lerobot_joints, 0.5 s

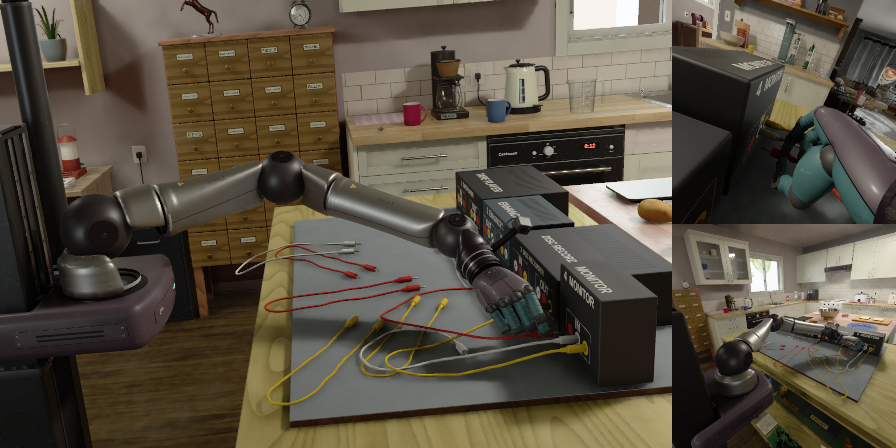R joints -27 86 -71 60 7 39 107, 759 -196 41, 40 -39 -83, -2 -91 42, 1, tips 18 35 106, 19 56 108, 7 45 62, -10 43 55, -22 42 51. Torso joints 707. Base. Camera 437 -1214 547, 2 96 -28, 100 -4 -8
{"j1.pos": -26.8, "j2.pos": 85.8, "j3.pos": -70.7, "j4.pos": 59.9, "j5.pos": 7.3, "j6.pos": 38.8, "j7.pos": 107.0, "grip.pos": 1, "thumb_x.pos": 17.8, "thumb_y.pos": 34.7, "thumb_z.pos": 105.9, "index_x.pos": 18.6, "index_y.pos": 55.7, "index_z.pos": 107.7, "middle_x.pos": 6.8, "middle_y.pos": 44.8, "middle_z.pos": 62.5, "ring_x.pos": -10.1, "ring_y.pos": 43.3, "ring_z.pos": 55.4, "little_x.pos": -22.0, "little_y.pos": 41.7, "little_z.pos": 50.6, "t1.pos": 706.6, "forward.pos": 0.0, "left.pos": 0.0, "turn_left.pos": 0.0}

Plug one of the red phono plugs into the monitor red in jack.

{"j1.pos": -24.8, "j2.pos": 86.4, "j3.pos": -70.7, "j4.pos": 55.5, "j5.pos": 7.1, "j6.pos": 40.3, "j7.pos": 106.7, "grip.pos": 0, "thumb_x.pos": 18.6, "thumb_y.pos": 41.1, "thumb_z.pos": 102.7, "index_x.pos": 19.6, "index_y.pos": 48.8, "index_z.pos": 103.6, "middle_x.pos": 6.8, "middle_y.pos": 44.6, "middle_z.pos": 62.6, "ring_x.pos": -10.3, "ring_y.pos": 43.6, "ring_z.pos": 55.2, "little_x.pos": -21.4, "little_y.pos": 41.3, "little_z.pos": 51.3, "t1.pos": 706.6, "forward.pos": 0.3, "left.pos": 0.0, "turn_left.pos": 0.0}
